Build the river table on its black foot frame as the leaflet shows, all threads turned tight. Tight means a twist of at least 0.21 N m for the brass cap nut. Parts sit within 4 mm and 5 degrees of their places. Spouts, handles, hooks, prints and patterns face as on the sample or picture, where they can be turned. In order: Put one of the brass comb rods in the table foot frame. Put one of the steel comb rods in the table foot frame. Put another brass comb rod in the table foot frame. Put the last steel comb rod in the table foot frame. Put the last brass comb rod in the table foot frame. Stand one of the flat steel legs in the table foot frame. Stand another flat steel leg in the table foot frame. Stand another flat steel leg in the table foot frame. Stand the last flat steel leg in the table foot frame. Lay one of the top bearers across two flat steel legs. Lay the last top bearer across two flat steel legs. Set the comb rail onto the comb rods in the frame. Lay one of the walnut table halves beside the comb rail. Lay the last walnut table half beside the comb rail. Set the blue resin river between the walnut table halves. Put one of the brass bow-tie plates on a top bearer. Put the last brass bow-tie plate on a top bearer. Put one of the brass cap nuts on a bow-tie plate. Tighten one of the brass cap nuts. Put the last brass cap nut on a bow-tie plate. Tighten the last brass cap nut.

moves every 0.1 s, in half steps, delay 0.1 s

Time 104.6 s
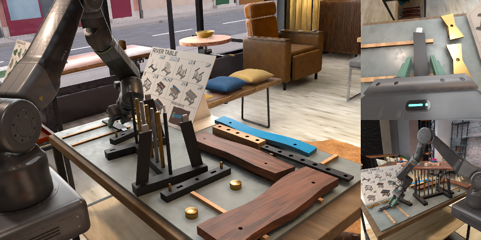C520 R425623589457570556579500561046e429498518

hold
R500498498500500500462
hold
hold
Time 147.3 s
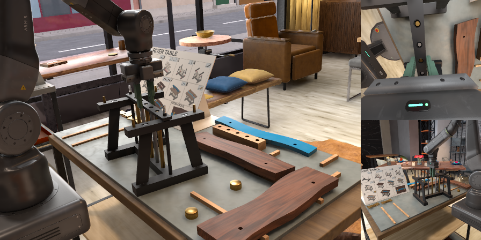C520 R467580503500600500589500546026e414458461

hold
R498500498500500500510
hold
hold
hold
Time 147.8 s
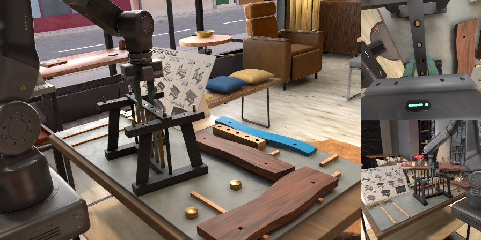C520 R467580503500600500589500546036e414458461

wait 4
R502500498
hold
R502500498
hold
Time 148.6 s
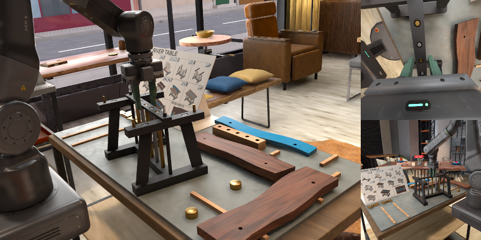C520 R468580503500600500589500546036e414458461

hold
R498484500
R502468500500500500540
R520464499500500500540
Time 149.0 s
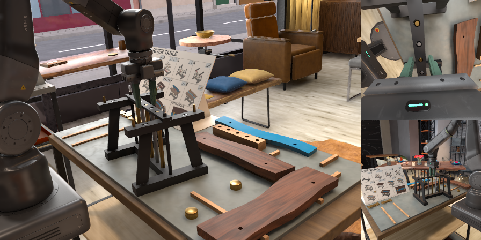C520 R468578503500600500589500546036e414458460

R543472501500498502540
R568484506498496502540
R586494509498494502540
R597502509498490502540
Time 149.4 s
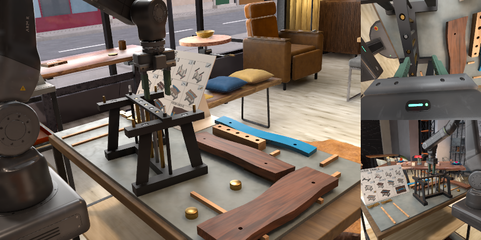C520 R479573504499600499588502548065e417459461

R600506507497488505529
R602512506497488505500
R600518507496488503500
R596528507496488503500
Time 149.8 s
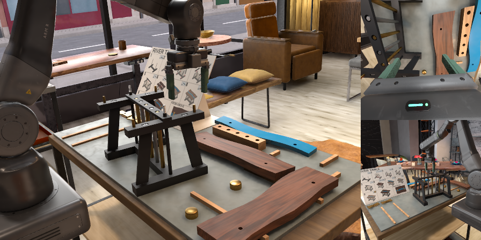C520 R502575506495600497583506555105e433466469

R590538506497486505500
R580554506497486505500
R570568505498488502500
R555580503498488502500
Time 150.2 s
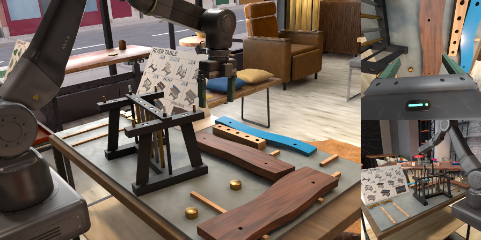C520 R521585508491599493577511563105e451478477

R541588502499488504500
R527590502498490502500
R516586501498494500500
R506568499500496500500
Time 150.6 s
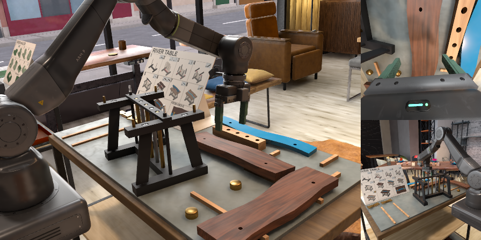C520 R530605508489599491571514569105e464492484

R502548498
R500528500500500500500
R498518500
hold
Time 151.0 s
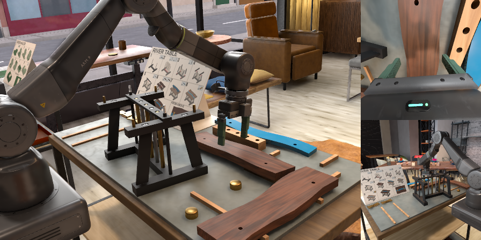C520 R531615508489599491570515570105e469500487

R498500498
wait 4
R498498500
hold
hold
hold
R498508500
R496520501
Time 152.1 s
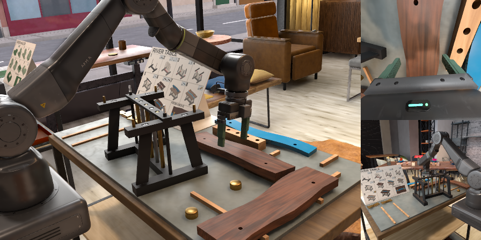C520 R531616508489599491570514570105e469500487

R498528500
R498528498
R498522498
R498514498
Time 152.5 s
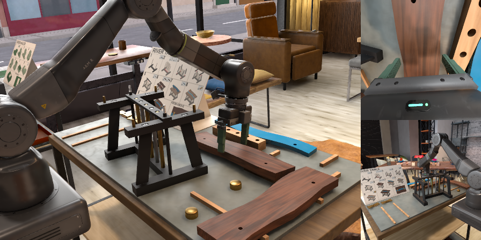C520 R530621508489599491570515570105e471503488

hold
hold
R498498500500500500460
R498498500500500500460
R500498498500500500460
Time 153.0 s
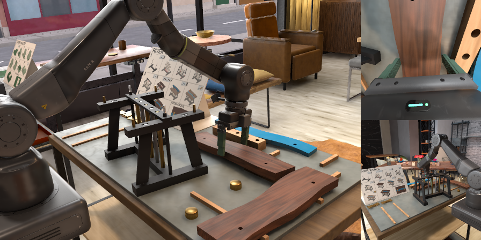C520 R530623508489599491570515570105e471504489

R500498498
R498498500500500500460
R498500500500500500490
R498500500500500500490
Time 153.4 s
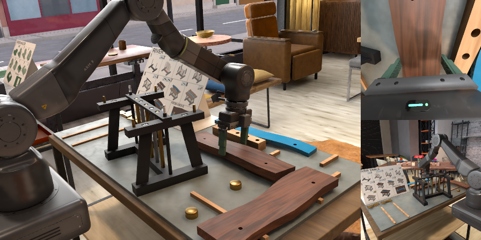C520 R530623508489599491570515570095e471504489

R498498500500500500490
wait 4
R498482498
R498462498
R496432499
R494412499500500498500
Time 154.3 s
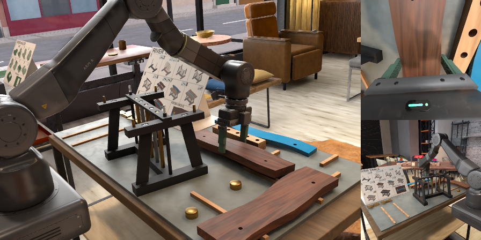C520 R530620508488599491570515570095e470502488

R488396498
R479390497
R469392495
R461396494
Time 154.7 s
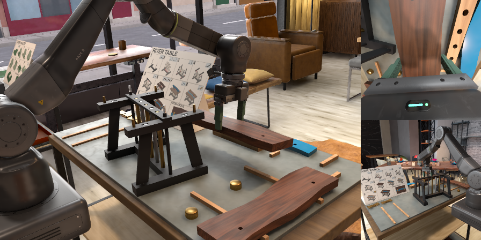C520 R528599508489599491570514570095e462490483

R448404494500500500500
R438410492500502500500
R425420489502504498500
R415430489503506495500
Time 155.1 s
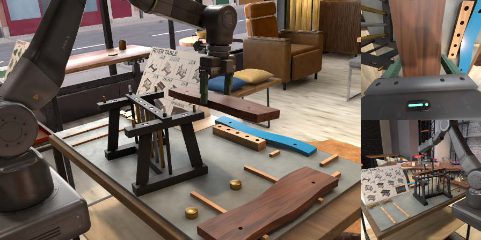C520 R515576506490599492571513569095e444473474

R407442490503508495500
R403454489503508495500
R401466487503508495500
R397474486503508495500
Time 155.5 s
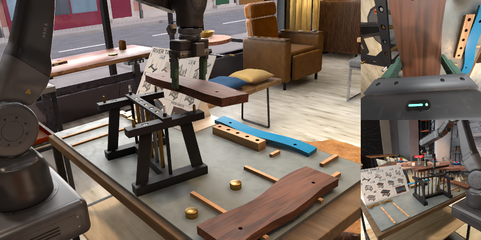C520 R495565504493600495576508565095e425462464

R395478486501508496500
R395482486503506495500
R395490486503506495500
R397496486503508495500
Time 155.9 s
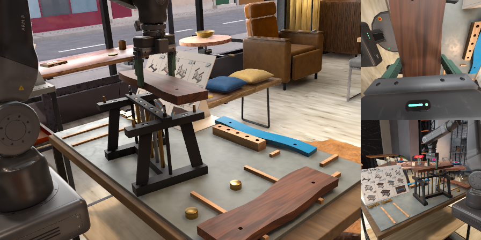C520 R471561501497600498580503560095e408456452

R405508489504506497500
R420520490502504498500
R446528492
R473528496
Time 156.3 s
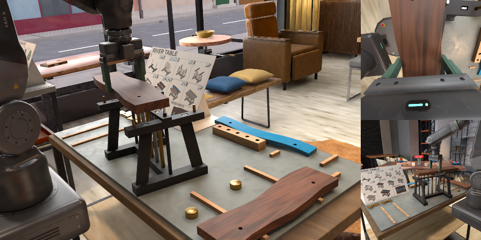C520 R454564499500600500582500557095e400454444

R492522499
R498512500
R500506500500500500500
R500502498
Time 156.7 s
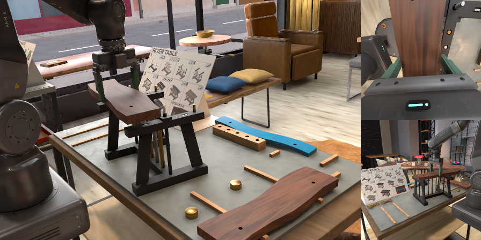C520 R450569499500600500582500557095e401454445

hold
hold
R500496500
hold
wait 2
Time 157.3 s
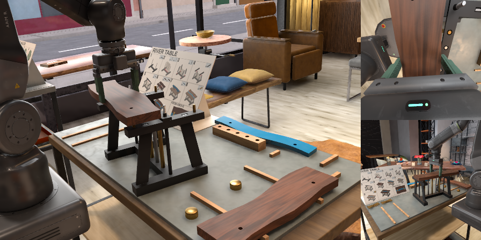C520 R450570499500600500582500557095e401454445

R500498498
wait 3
R500498498
R502502498
R502504498
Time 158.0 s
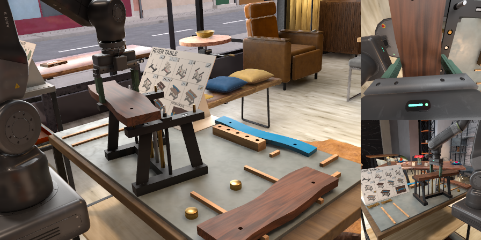C520 R450570499500600500582500557095e401454445

R500506498
R500508498
R500508498
R500508498
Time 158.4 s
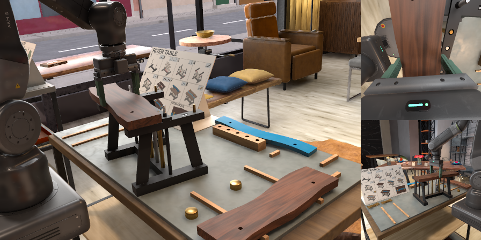C520 R450573499500600500582500557095e402454447

R498508500
R500508500
R500506498
R500506498
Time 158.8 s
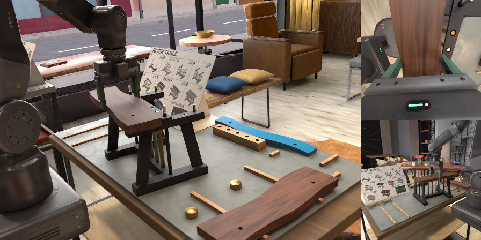C520 R450575499500600500582500557095e403455449

R500508498
R500506500
hold
hold
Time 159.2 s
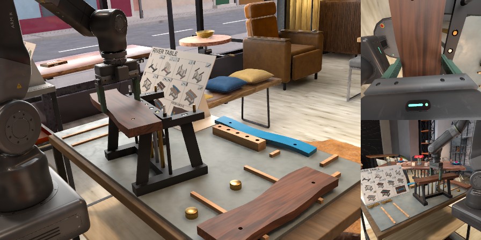C520 R450577499500600500582500557095e404455450

R500500498500500500510
hold
hold
hold
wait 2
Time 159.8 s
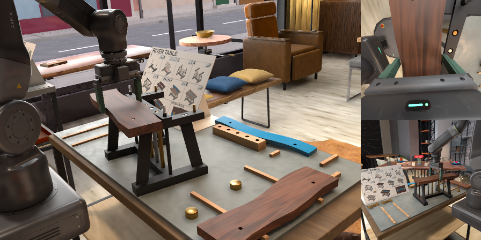C520 R450577499500600500582500557105e404455451

R498484500
R500466498500500500505
R511454490
R523454480500502500500
R545462465500508500500
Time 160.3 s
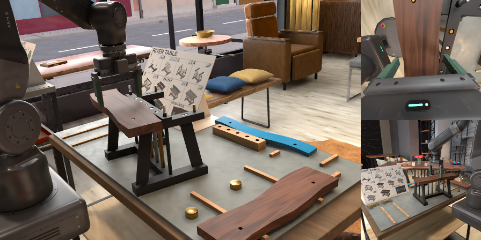C520 R452570497500600500583500556110e401454444

R565476449500514500500
R578488441500520500500
R583496438500528500500
R583500438498532498500
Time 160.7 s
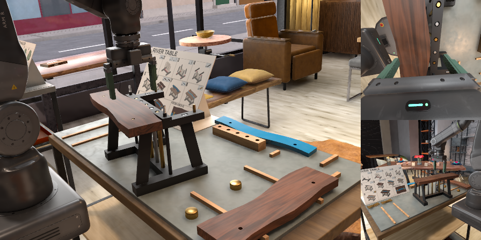C520 R466565486499600501589500546110e404454444

R579506439498534498500
R578508439500536498500
R579510439500536498500
R579512439498536500500
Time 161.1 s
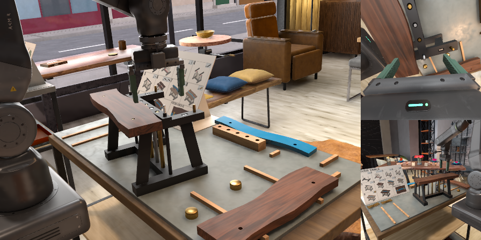C520 R484566473499600501598500521110e413456447

R578514441498536500500
R578516441500538498500
R578518441500538498500
R576520442498536498500
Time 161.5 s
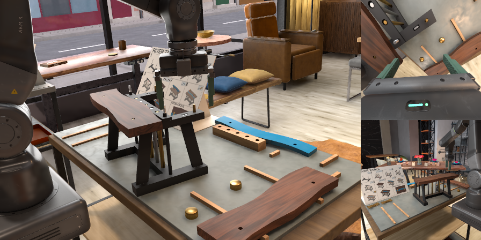C520 R501569460499600501600501493110e428459448

R576522442498534498500
R574526442500536498500
R572532444500536498500
R571538446500536500500
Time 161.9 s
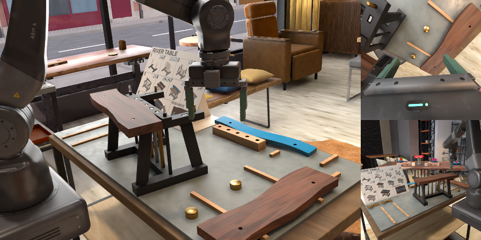C520 R516574448500600501595501469110e439464447

R567544449500536500500
R563552450498536498500
R558558454498534498500
R552570459500532498500
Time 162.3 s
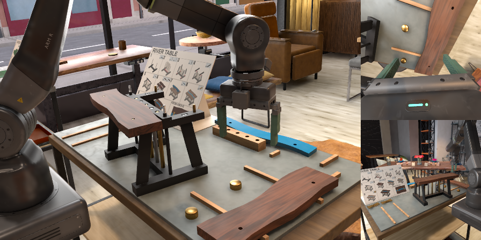C520 R532584436499600500583501444110e456472444

R545580465500528498500
R532582475500520498500
R520580483500514498500
R509566491500508498500
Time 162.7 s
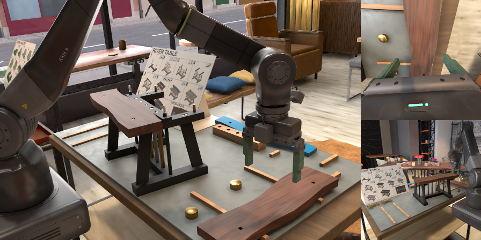C520 R542602428499600500569501428110e471484441

R502548498
R498528500
R498516500500500500500
R498508500
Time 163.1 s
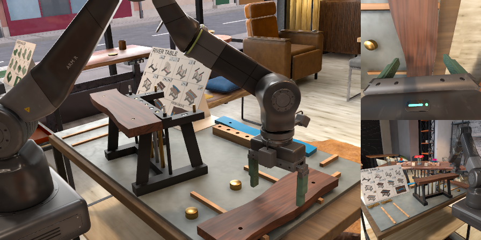C520 R544613427500600500567500425110e477491441

hold
hold
R496496501
R496498501
R496508501
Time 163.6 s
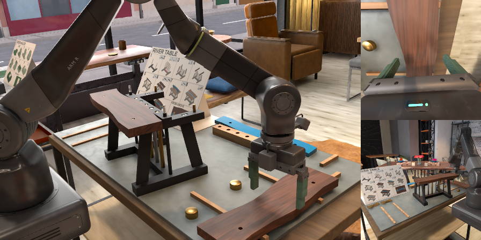C520 R544614427500600500566500425110e478492441

R494518503
R496524503
R496526501
R498520500
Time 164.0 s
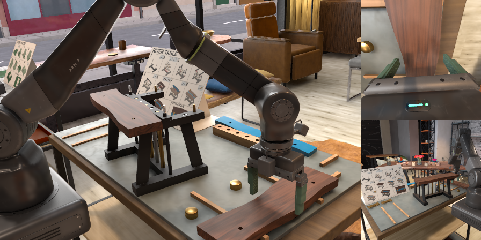C520 R543619428500600500567500425110e479493441

R498512500
hold
hold
R498498500500500500460
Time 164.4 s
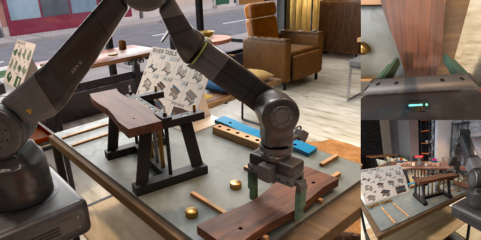C520 R543622427500600500567500425110e481495441

R498498500500500500460
R498498500500500500460
R498498500500500500460
R498498500500500498490
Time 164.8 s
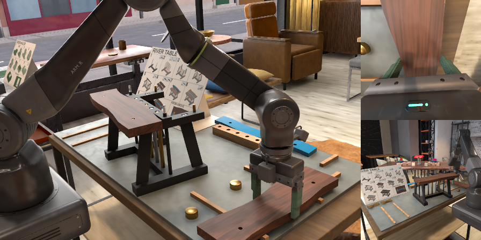C520 R543622427500600500567501425092e481495441

R498498500500500498490
R498498500500500500490
hold
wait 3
R496482501
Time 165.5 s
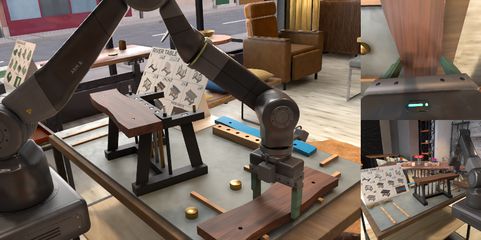C520 R543622427500600500566500425092e481495441

R496462501
R496434503500498498500
R495412507500494498500
R490398512500486500500
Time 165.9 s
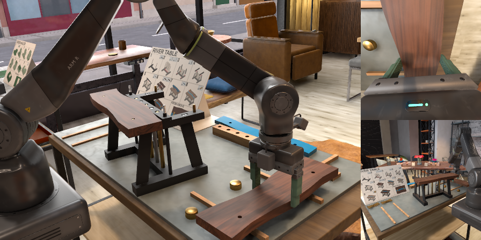C520 R543609428500600500568500427092e475488441

R485396519500478500500
R480400527502470500500
R475406534502466500500
R468414543500466500500
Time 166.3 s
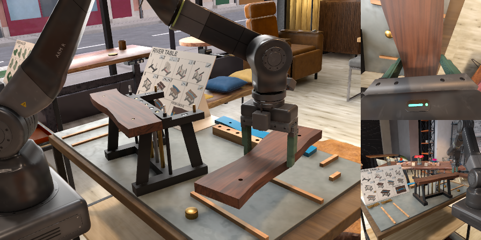C520 R539588434500600500582500443092e463477443

R461422551500466500500
R457432559500466500500
R453440564500466500500
R450450569500464500500
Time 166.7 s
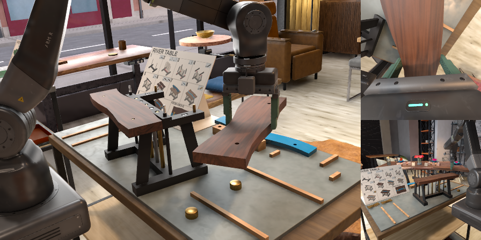C520 R530574446500600499595500468092e449469448

R449460573502464500500
R445468577502466502500
R443474578500466502500
R443482578500464500500
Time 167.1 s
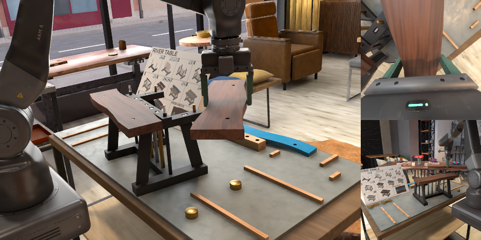C520 R519567463500600500600500495092e438464452

R444486580502464500500
R444488580502466500500
R442490580500466500500
R442492580500464502500
